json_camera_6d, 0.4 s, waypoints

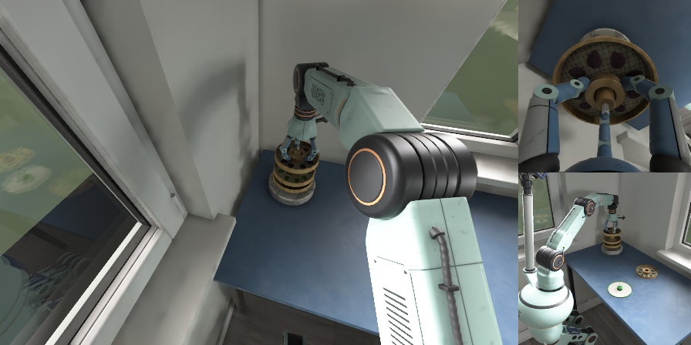R 129 -64 694, 0 67 75, -8 74 -66, 51, tips 0 -33 146, 29 17 146, -29 17 146. Base. Camera 1437, 0 -66 -75
{"arm": {"position": [0.129, -0.064, 0.694], "rotation": [0.997, 0.058, -0.058, -0.082, 0.744, -0.663], "gripper": 0.051, "thumb": [0.000, -0.033, 0.146], "index": [0.029, 0.017, 0.146], "middle": [-0.029, 0.017, 0.146]}, "base": [0.000, 0.000, 0.000]}

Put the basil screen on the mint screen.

{"arm": {"position": [0.128, -0.057, 0.702], "rotation": [0.997, 0.058, -0.058, -0.082, 0.745, -0.663], "gripper": 0.036, "thumb": [0.000, -0.007, 0.135], "index": [-0.003, -0.002, 0.128], "middle": [0.002, -0.003, 0.129]}, "base": [0.000, 0.000, 0.000]}
